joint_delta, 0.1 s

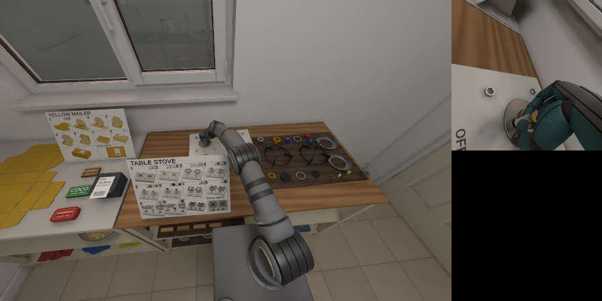R joints -15 66 -2 51 32 31 -48, 668 215 88, 4 0 -100, 77 64 3, 1, tips 15 28 90, 16 46 91, 6 37 53. Torso joints 584. Base. Head -6 49. Camera 18 152 753, 66 -7 -75, -10 -100 0

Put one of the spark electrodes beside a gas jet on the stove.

R498506498495498501502499t500504499i501495498m500500500 B500500500
